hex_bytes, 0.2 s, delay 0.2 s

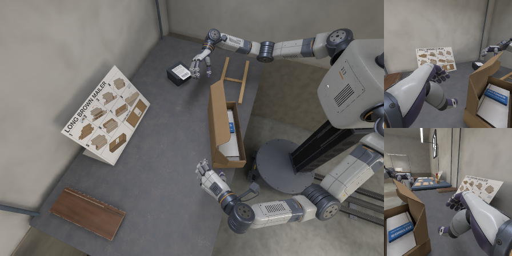R 54 763 762, 10 68 -73, -78 -40 -48, 59, tips 15 10 125, 21 83 126, 4 84 125, -13 84 121, -27 87 109. L 79 763 265, 3 67 74, 82 40 -40, 59, tips 15 -10 124, 21 -84 125, 4 -83 125, -13 -84 122, -27 -86 109. Base. Camera 982, 0 86 50, 100 0 0

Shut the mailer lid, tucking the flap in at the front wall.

8567A08F17F77FA80A6498008008008008008008008008008008008008008008008298318EF7EF80B813646800800800800800800800800800800800800800800800800800800
